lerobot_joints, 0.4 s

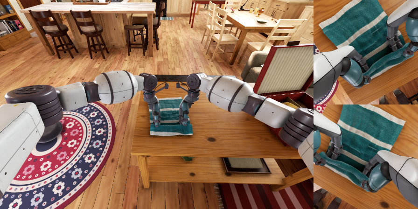R joints 85 36 -75 78 85 -91 41, 673 -160 822, -80 11 -59, 60 6 -80, 21, tips 21 37 153, 30 79 155, 6 77 153. L joints 95 24 -92 75 94 -82 51, 664 -2 823, -80 -10 -59, -60 7 80, 20, tips 22 -38 153, 30 -79 154, 6 -78 153. Torso joints 483. Base. Head 0 45. Camera 193 0 1450, 71 0 -71, 0 -100 0
{"right_j1.pos": 84.7, "right_j2.pos": 36.1, "right_j3.pos": -75.0, "right_j4.pos": 77.5, "right_j5.pos": 84.6, "right_j6.pos": -91.1, "right_j7.pos": 40.9, "right_grip.pos": 17, "right_thumb_x.pos": 21.4, "right_thumb_y.pos": 37.0, "right_thumb_z.pos": 153.1, "right_index_x.pos": 30.2, "right_index_y.pos": 79.0, "right_index_z.pos": 154.7, "right_middle_x.pos": 6.3, "right_middle_y.pos": 76.9, "right_middle_z.pos": 152.5, "left_j1.pos": 94.8, "left_j2.pos": 23.9, "left_j3.pos": -92.0, "left_j4.pos": 75.5, "left_j5.pos": 93.6, "left_j6.pos": -81.6, "left_j7.pos": 51.4, "left_grip.pos": 17, "left_thumb_x.pos": 21.5, "left_thumb_y.pos": -37.9, "left_thumb_z.pos": 152.8, "left_index_x.pos": 29.9, "left_index_y.pos": -78.9, "left_index_z.pos": 154.2, "left_middle_x.pos": 6.1, "left_middle_y.pos": -77.9, "left_middle_z.pos": 152.8, "t1.pos": 483.3, "forward.pos": 0.0, "left.pos": 0.0, "turn_left.pos": 0.0, "pan.pos": -0.1, "tilt.pos": 45.0}

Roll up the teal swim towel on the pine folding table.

{"right_j1.pos": 84.7, "right_j2.pos": 36.0, "right_j3.pos": -75.0, "right_j4.pos": 77.2, "right_j5.pos": 84.9, "right_j6.pos": -91.3, "right_j7.pos": 40.7, "right_grip.pos": 20, "right_thumb_x.pos": 21.3, "right_thumb_y.pos": 37.3, "right_thumb_z.pos": 153.1, "right_index_x.pos": 30.2, "right_index_y.pos": 78.7, "right_index_z.pos": 154.7, "right_middle_x.pos": 5.3, "right_middle_y.pos": 86.9, "right_middle_z.pos": 156.5, "left_j1.pos": 94.7, "left_j2.pos": 23.8, "left_j3.pos": -91.9, "left_j4.pos": 75.2, "left_j5.pos": 93.8, "left_j6.pos": -81.7, "left_j7.pos": 51.0, "left_grip.pos": 20, "left_thumb_x.pos": 21.0, "left_thumb_y.pos": -36.8, "left_thumb_z.pos": 153.1, "left_index_x.pos": 29.8, "left_index_y.pos": -78.6, "left_index_z.pos": 154.2, "left_middle_x.pos": 5.2, "left_middle_y.pos": -86.2, "left_middle_z.pos": 156.7, "t1.pos": 482.8, "forward.pos": 0.1, "left.pos": -0.1, "turn_left.pos": 0.0, "pan.pos": -0.1, "tilt.pos": 45.0}
